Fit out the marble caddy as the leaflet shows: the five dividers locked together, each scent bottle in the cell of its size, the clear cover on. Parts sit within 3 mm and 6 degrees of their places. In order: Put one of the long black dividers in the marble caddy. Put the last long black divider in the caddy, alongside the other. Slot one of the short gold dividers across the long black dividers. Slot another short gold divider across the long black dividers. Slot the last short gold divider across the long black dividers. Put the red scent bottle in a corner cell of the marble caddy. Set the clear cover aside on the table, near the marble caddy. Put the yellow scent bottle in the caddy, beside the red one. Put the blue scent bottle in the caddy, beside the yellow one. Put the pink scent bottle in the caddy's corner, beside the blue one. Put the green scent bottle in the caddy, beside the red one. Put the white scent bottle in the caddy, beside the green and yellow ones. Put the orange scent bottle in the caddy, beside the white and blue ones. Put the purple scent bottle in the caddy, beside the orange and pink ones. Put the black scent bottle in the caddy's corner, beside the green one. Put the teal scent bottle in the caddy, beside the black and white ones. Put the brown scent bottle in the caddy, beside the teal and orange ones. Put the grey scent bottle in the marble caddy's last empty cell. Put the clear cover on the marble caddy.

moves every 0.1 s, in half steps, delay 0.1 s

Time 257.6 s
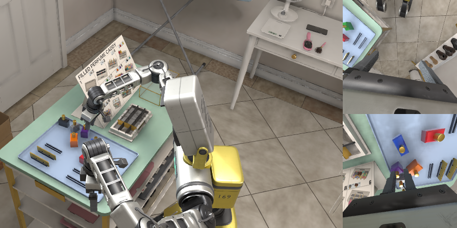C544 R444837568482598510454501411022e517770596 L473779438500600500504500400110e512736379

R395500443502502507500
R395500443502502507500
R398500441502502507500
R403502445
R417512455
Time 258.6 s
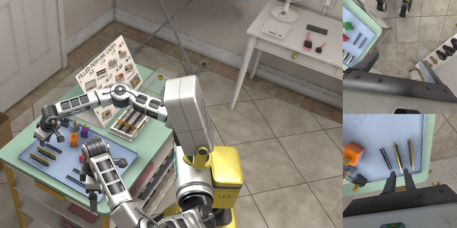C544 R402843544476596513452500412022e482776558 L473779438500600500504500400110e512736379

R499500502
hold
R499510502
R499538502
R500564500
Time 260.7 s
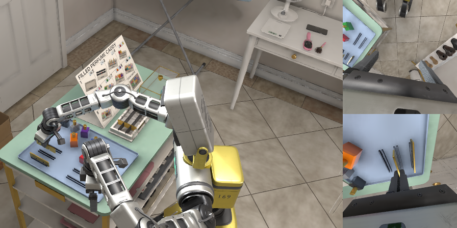C544 R402843544476596514452500412003e483775559 L473779438500600500504500400110e512737379

R564466546498532499500
R582486557499558498500
R584498558501578498500
R579500554501586498500
R576502549500588500500
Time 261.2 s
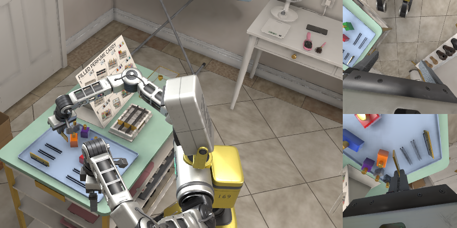C544 R422834558485596523416500445003e495766577 L473779438500600500504500400110e512736379

R574502549500588500500e531490531
R574502549501588498500
R573500545501590498500
R573500543500588500500
R573500545500588500500
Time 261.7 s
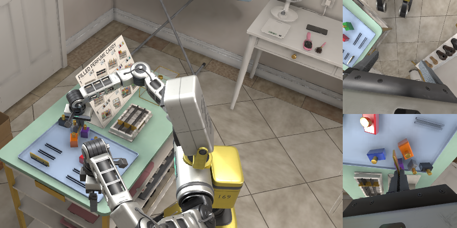C544 R442834571507596527403500526003e504765587 L473779438500600500504500400110e512737379

R573500545501588498500
R571500542501588498500e550506536
R572500540500588500500e558510538
R572500540500588500500e564514538
R570500540501588498500
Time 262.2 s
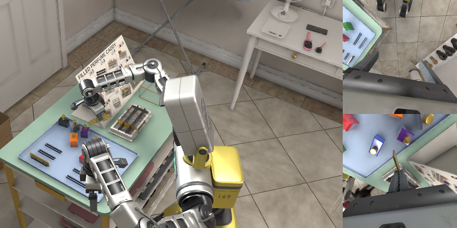C544 R460834581523596514447500585003e515767595 L473779438500600500504500400110e512736379

R568500539501586498500
R573500545500584500500
R580500549500582500500
R582504551501564498500
R578510550501538498500
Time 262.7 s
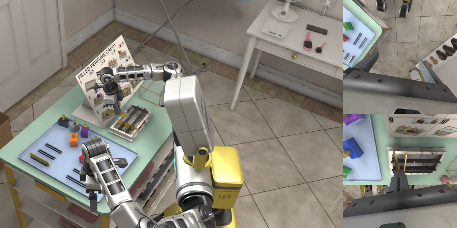C544 R481834593526596493526500597003e538777604 L473779438500600500504500400110e512737379

R558530538501518498500
R533552523
R513554512502500501500e512498501
R503542505
R500524500
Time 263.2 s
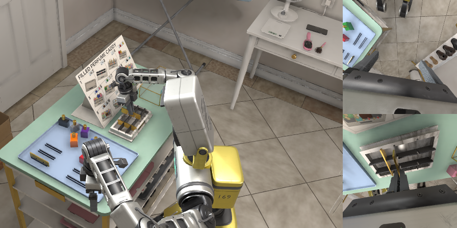C544 R494844602525596488543500590003e552784606 L473779438500600500504500400110e512736379

hold
hold
hold
R500500500
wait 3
R500502500499500498500
R500504500
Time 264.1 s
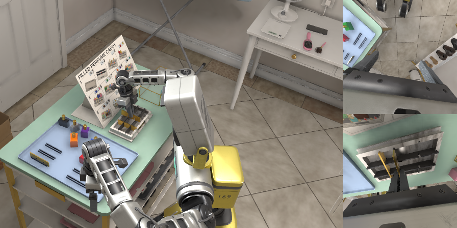C544 R494846602525596488543500590003e552784606 L473779438500600500504500400110e512736379

R500508500499500498500
R500510500499500496500
R500510500497500495500
R500506500
hold
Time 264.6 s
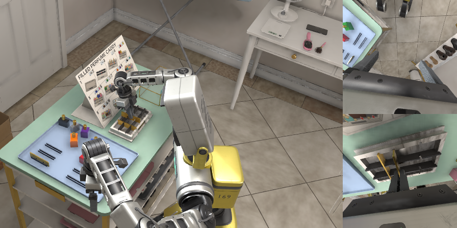C544 R494849602528595486543500590003e549783606 L473779438500600500504500400110e512736379

hold
hold
R501504498
R500508500
R500508500
R498504501
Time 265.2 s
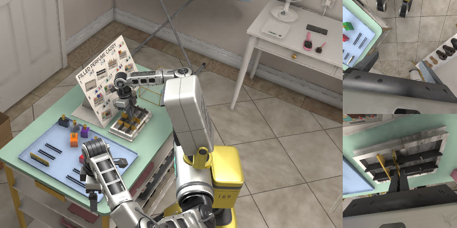C544 R494850602528595486543500590003e549783606 L473779438500600500504500400110e512736379

R498504499503500505500
R500504500504500507500
R500508500
R500510500
R500512500
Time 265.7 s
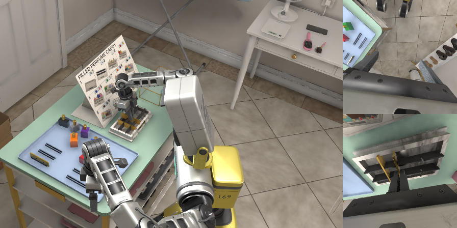C544 R494851602525596488543500590003e551784606 L473779438500600500504500400110e512736379

R500512500
R500512500
R500512500
R500510500
R502506501
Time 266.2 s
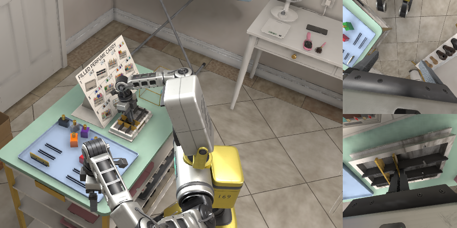C544 R494855602525596488543500590003e550783606 L473779438500600500504500400110e512736379

hold
hold
R500502500500500500519
hold
R502502501
hold
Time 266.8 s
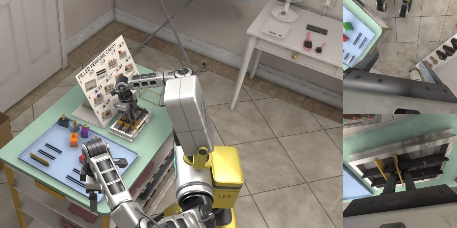C544 R494855602524596488543500590022e550783606 L473779438500600500504500400110e512736379

R500482500
R498452499
R493432494
R483426487
R462440471501500502500
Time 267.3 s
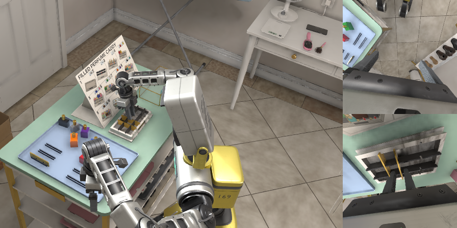C544 R494846602524596488543500590022e552784606 L473779438500600500504500400110e512736379

R436464454503500505500
R417486440504502509500
R406498433507502514500
R403500430508502517500
R401500430508502517500
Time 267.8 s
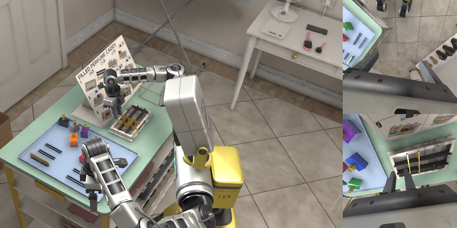C544 R473837587516598492544500590022e532776603 L473779438500600500504500400110e512736379

R399502429509502519500e419474470
R399502429509502519500e421474464
R398498431509502519500e419476455
R401500430509502519500
R398500431509502519500
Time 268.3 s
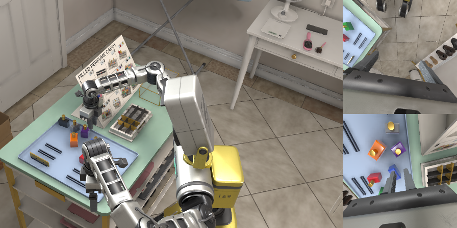C544 R448837569501600500545499589022e514771595 L473779438500600500504500400110e512736379

R398500431509502519500
R400500432509502519500
R398498431509502521500
R398498431509502519500
R400500432508502515500
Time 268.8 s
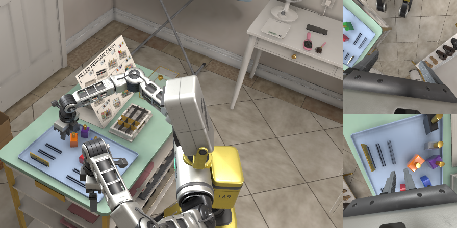C544 R421837550484598508547500588022e493770576 L473779438500600500504500400110e512737379

R410506436505502512500
R425516447504500507500
R447522465503500505500
R474524483
R490520497
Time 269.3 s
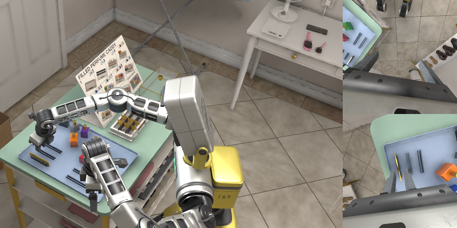C544 R399840534477596513548500588022e480776550 L473779438500600500504500400110e512737379

hold
hold
hold
hold
R498532501
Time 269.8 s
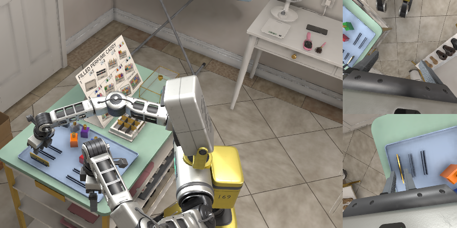C544 R398843533476596513548500588022e479778548 L473779438500600500504500400110e512737379

R498564501
R500572500
R500556500
R500530500
R500510500
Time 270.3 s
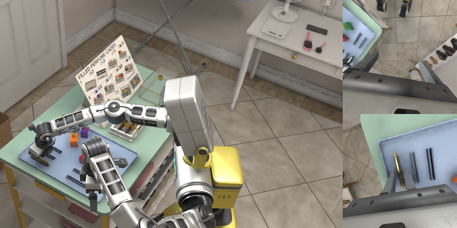C544 R398857533476596513548500587022e479787544 L473779438500600500504500400110e512737379

hold
hold
R500498500500500500478
hold
hold
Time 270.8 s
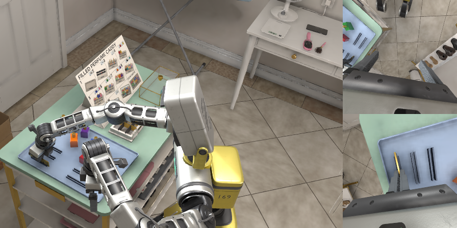C544 R398857533476596513548500588003e479787545 L473779438500600500504500400110e512737379

hold
R500496500
R500474500
R500446500
R503420503
R511406507e508438531
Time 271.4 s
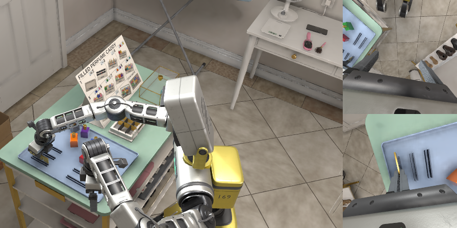C544 R398849533476596514548500588003e479783546 L473779438500600500504500400110e512737379

R530420519e518436555
R553448533
R577476552
R597494563
R606502568499498498500
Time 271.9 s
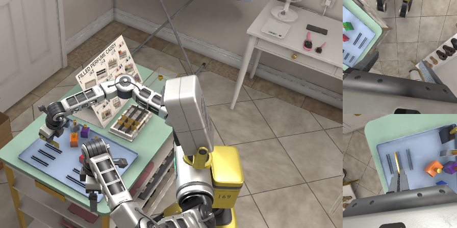C544 R415834544475596514548500588003e490767571 L473779438500600500504500400110e512736379

R606502568
R603502569501498498500
R603502571
R602502573501498498500
R600502575
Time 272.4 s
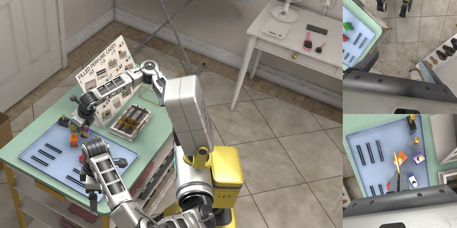C544 R443834563475596513546500589003e516769596 L473779438500600500504500400110e512736379

R599502579501498498500
R596502582
R594502583500498500500
R593502585500498500500
R590502589501498498500e618568499
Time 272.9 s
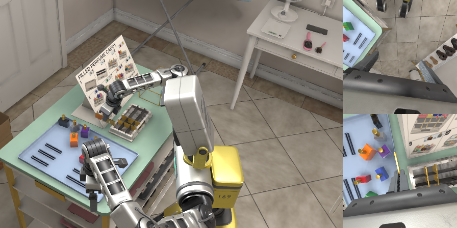C544 R467834583475596512545501589003e543779605 L473779438500600500504500400110e512736379

R588502590501498498500e607568486
R588502590501498498500e602560476
R588502590e589548470
R581506584
R569514573
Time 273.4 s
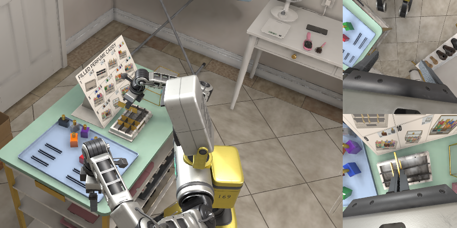C544 R490834607475596512544501590003e572796601 L473779438500600500504500400110e512737379

R549536550
R526556528e528516483
R511552513e513514489
R503538505e505508495
R500520500500498500500
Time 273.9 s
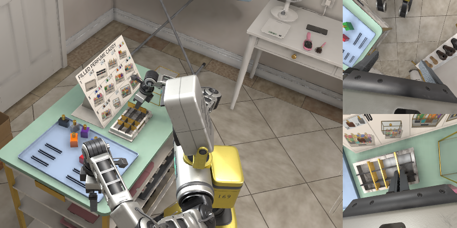C544 R500845616476596512544500590003e583801595 L473779438500600500504500400110e512736379

hold
hold
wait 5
R500502500
R500506500499500498500
R502510501
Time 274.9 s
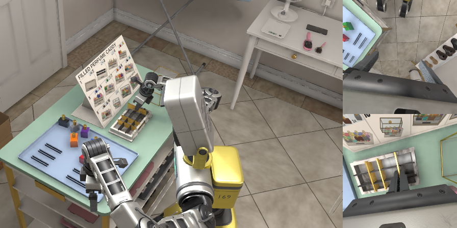C544 R499847616476596511543500590003e583801595 L473779438500600500504500400110e512737379

R502512501497500497500
R500510500
hold
R500500500501500498500
hold
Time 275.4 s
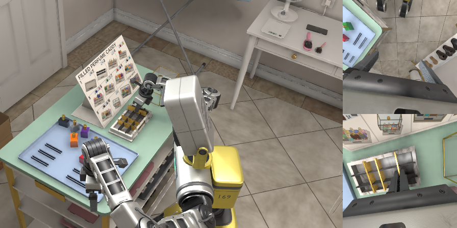C544 R500849616477597510543501590003e582801596 L473779438500600500504500400110e512737379

hold
R500502500
R500506500
R500508500
R498506499
R498504501501500502500
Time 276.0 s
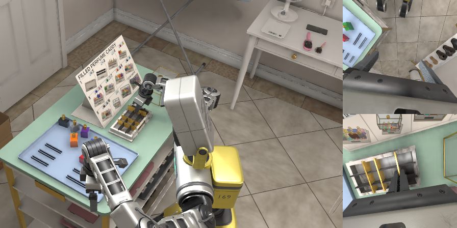C544 R500850616478597510543500590003e582801596 L473779438500600500504500400110e512737379

R500502500502500507500
R500506500502500507500
R500510500
R502512501
R502510501
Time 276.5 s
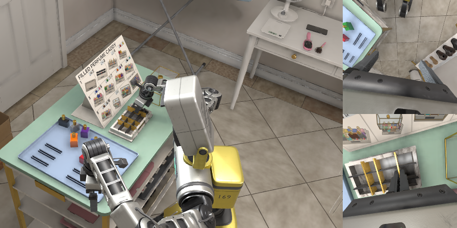C544 R499852616475596511543501590003e584801595 L473779438500600500504500400110e512737379

R500510500
R500512500e501508496
R500512500
R500510500
hold
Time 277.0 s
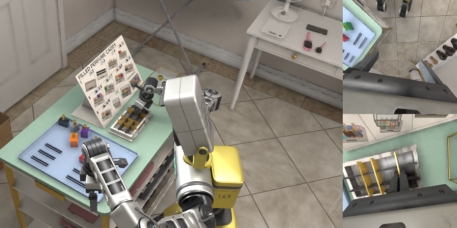C544 R500855616475596511543501590003e584802594 L473779438500600500504500400110e512736379

hold
R500502500500500500519
hold
hold
R500500500
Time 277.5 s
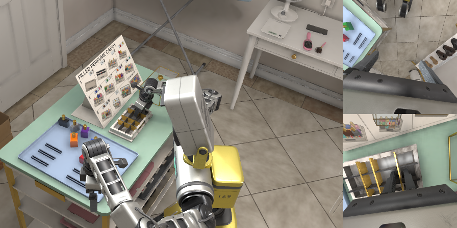C544 R500855616474596511543501590022e584803594 L473779438500600500504500400110e512736379

R500496500
R500470500
R499440498e497492505
R493424488e487492509
R484426475499498498500e477488515
R466448451499490496500e463480523
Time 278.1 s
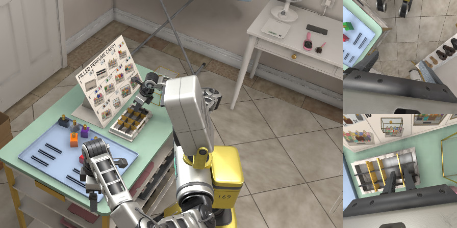C544 R499844615474596512543501590022e583801595 L473779438500600500504500400110e512737379

R449474428498484493500e447474529
R439492411496478491500e427466532
R433498401497474489500e413456532
R430500398497470489500e397446528
R430500398497470487500e389442520
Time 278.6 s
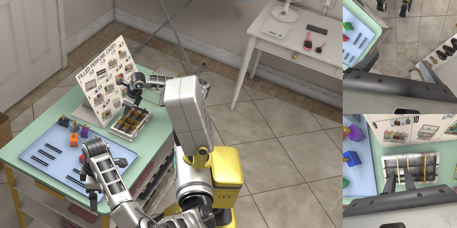C544 R485837595480598506527500596022e567793603 L473779438500600500504500400110e512736379

R432502399497470487500
R432500401497470489500
R432502399497470487500
R432500401499470487500
R432500401501472490500
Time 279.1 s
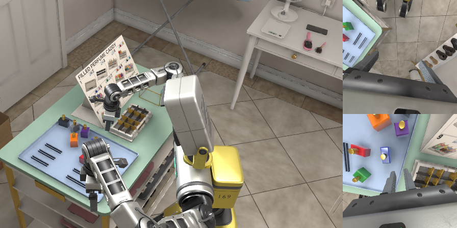C544 R464837564493600500496500600022e525771600 L473779438500600500504500400110e512736379

R432500401500476492500
R437502411500482494500
R448506426499490498500
R466512451498496499500
R480516476
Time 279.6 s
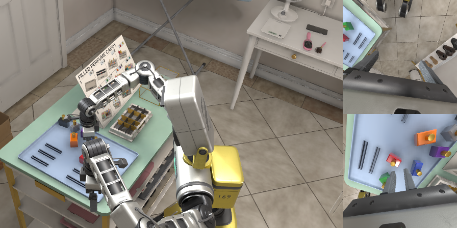C544 R449838542500600500480500598022e504766586 L473779438500600500504500400110e512736379

R492512492
hold
hold
hold
R498522499
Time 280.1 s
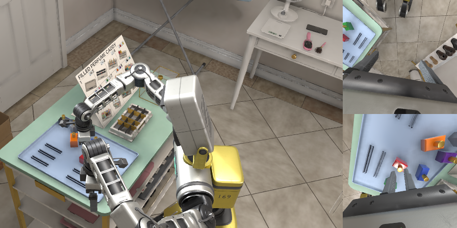C544 R447840539500600500479500598022e500766584 L473779438500600500504500400110e512736379

R498544499
R500548500
R500538500
R500520500
R499506502
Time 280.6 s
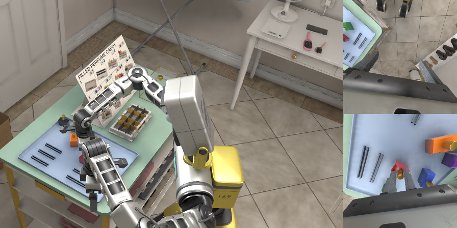C544 R447850539500600500479500598022e499770583 L473779438500600500504500400110e512736379

hold
hold
R500500500500500500478
hold
hold
hold
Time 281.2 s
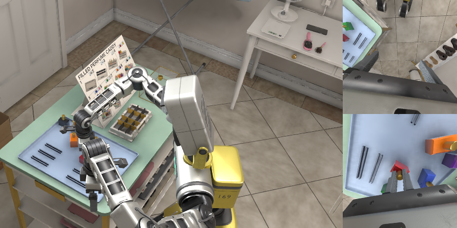C544 R446850539500600500479500598015e499770583 L473779438500600500504500400110e512736379

R500494500
R500472500
R500446500
R501420502
R506408508e519460507
R515420527500498500500
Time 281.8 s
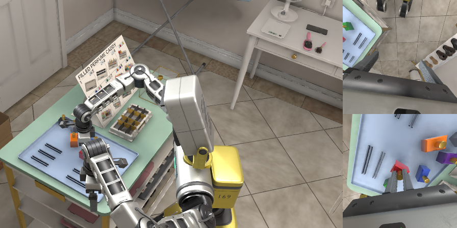C544 R447836539500600500479500598015e502764585 L473779438500600500504500400110e512737379

R530446550501496498500
R546474575501494498500
R557490596500492500500
R563498606500492500500
R564500607501492498500
